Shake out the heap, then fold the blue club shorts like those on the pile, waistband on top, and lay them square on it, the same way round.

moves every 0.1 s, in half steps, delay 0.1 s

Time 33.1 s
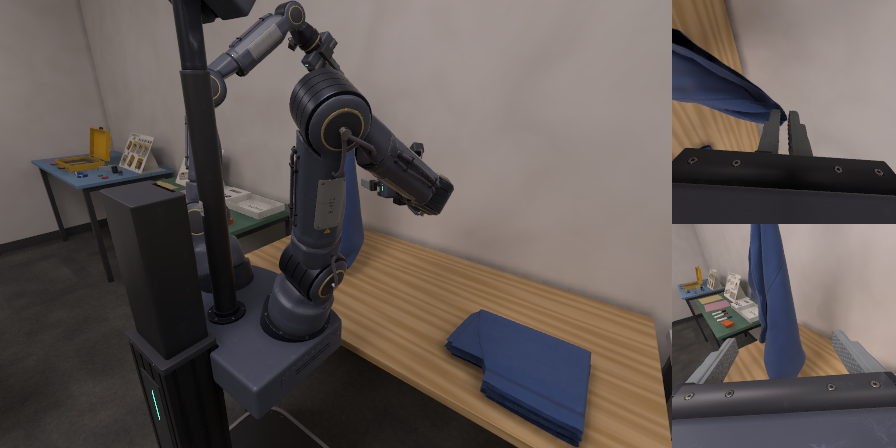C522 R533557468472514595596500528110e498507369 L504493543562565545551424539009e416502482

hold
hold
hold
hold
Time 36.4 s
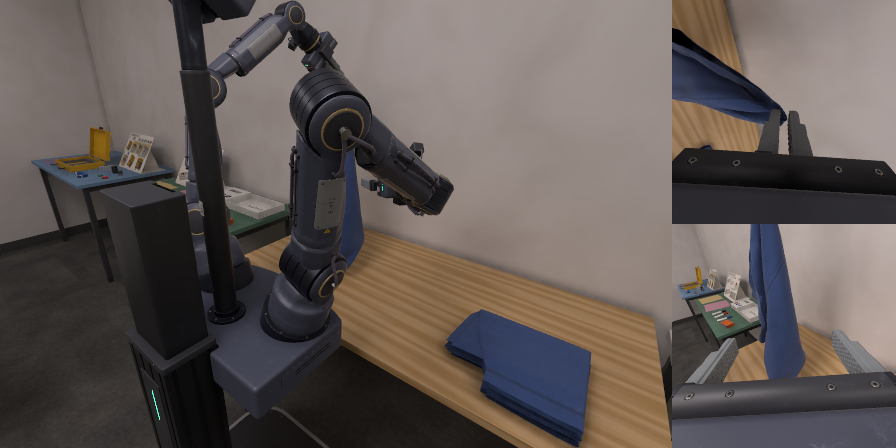C522 R533557468472514595596500528110e498507369 L504493543562565545551424539009e416502482

hold
hold
hold
hold
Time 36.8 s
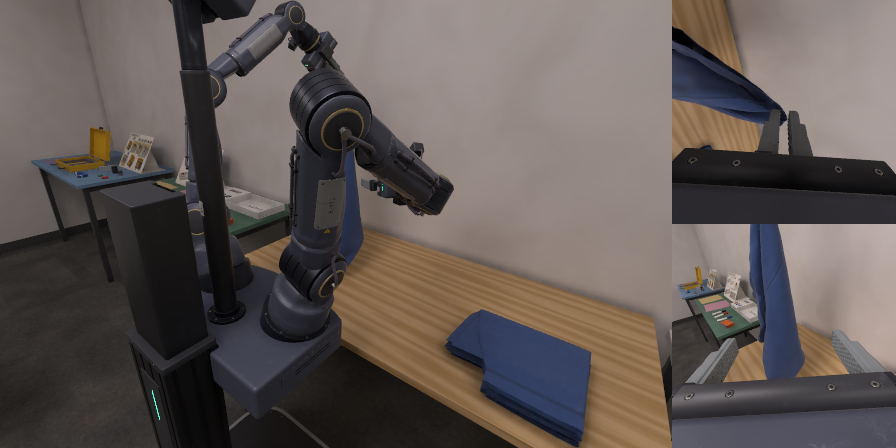C522 R533557468472514595596500528110e498507369 L504493543562565545551424539009e416502482

hold
hold
hold
hold
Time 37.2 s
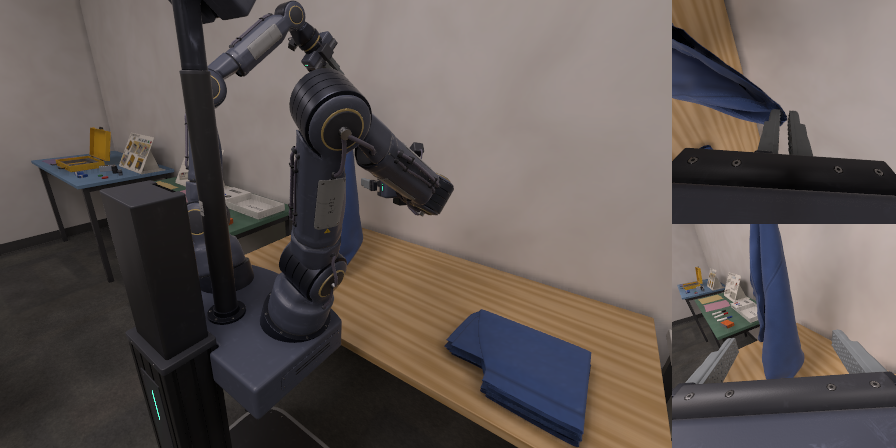C522 R533557468472514595596500528110e498507369 L504493543562565545551424539009e416502482

hold
hold
hold
hold
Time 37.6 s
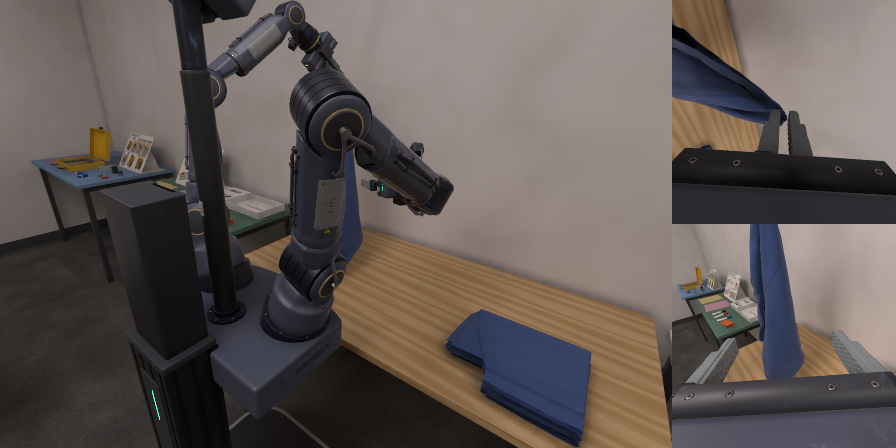C522 R533557468472514595596500528110e498507369 L504493543562565545551424539009e416502482

hold
hold
hold
hold
